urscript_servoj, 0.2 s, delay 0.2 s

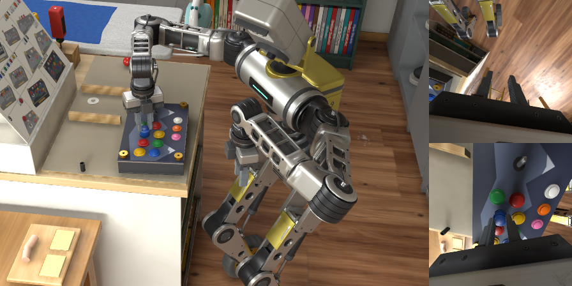R joints 89 51 -79 117 -86 100 164, 387 -189 959, 0 0 -100, -99 14 0, 23. L joints 103 56 -76 136 -67 101 -113, 279 179 1016, 0 0 -100, 29 96 0, 34. Torso joints 364. Base. Camera 919 1088 2071, -40 -65 -65, -87 49 4
servoj([1.5562, 0.8861, -1.3760, 2.0362, -1.4982, 1.7401, 2.8659]) # right
rq_move(202) # right
servoj([1.7914, 0.9694, -1.3339, 2.3747, -1.1764, 1.7623, -1.9737]) # left
rq_move(176) # left
set_torso([0.364])
set_base([0.000, 0.000, 0.0000])

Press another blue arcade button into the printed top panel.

servoj([1.5058, 0.8941, -1.4028, 2.0418, -1.5554, 1.6941, 2.8561]) # right
rq_move(229) # right
servoj([1.7897, 0.9665, -1.3360, 2.3699, -1.1790, 1.7628, -1.9760]) # left
set_base([0.000, 0.000, -0.0004])
